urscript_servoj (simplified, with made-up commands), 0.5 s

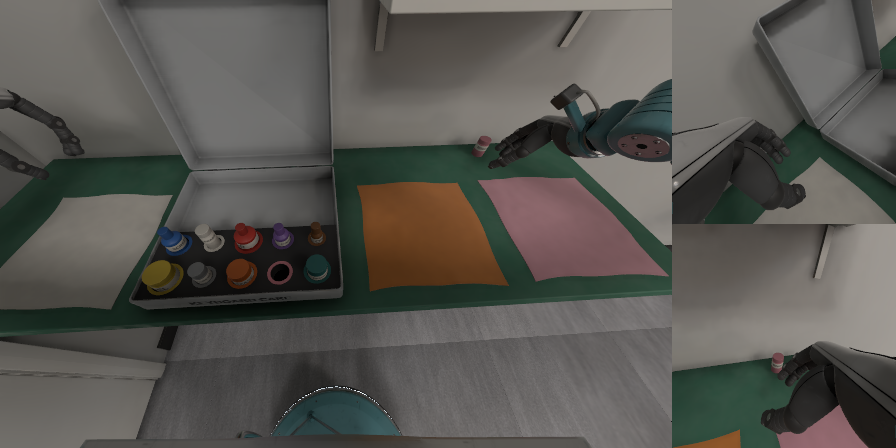R joints 119 75 -100 114 -123 56 -82, 625 -346 80, 31 41 -86, 80 -60 0, 47, tips 15 16 125, 21 77 126, 5 78 125. L joints 101 89 -61 102 101 -73 9, 523 437 152, -3 -21 -98, -99 15 0, 43, tips 15 -18 124, 21 -76 126, 4 -76 126. Torso joints 115. Base. Camera 234 0 374, 59 0 -81, 0 -100 0
right: servoj([2.0837, 1.3171, -1.7476, 1.9973, -2.1518, 0.9748, -1.4309])
right: rq_move(130)
right: set_thumb([0.015, 0.016, 0.125])
right: set_index([0.021, 0.077, 0.126])
right: set_middle([0.005, 0.078, 0.125])
left: servoj([1.7591, 1.5496, -1.0584, 1.7762, 1.7660, -1.2673, 0.1634])
left: rq_move(140)
left: set_thumb([0.015, -0.018, 0.124])
left: set_index([0.021, -0.076, 0.126])
left: set_middle([0.004, -0.076, 0.126])
set_torso([0.115])
set_base([0.000, 0.000, 0.0000])

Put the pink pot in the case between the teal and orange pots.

right: servoj([2.0799, 1.1532, -1.7922, 1.7207, -2.1675, 0.9597, -1.3650])
right: set_thumb([0.015, 0.015, 0.125])
right: set_index([0.021, 0.078, 0.126])
left: servoj([1.7565, 1.5501, -1.0606, 1.7758, 1.7664, -1.2638, 0.1619])
left: set_middle([0.004, -0.076, 0.125])
set_torso([0.116])
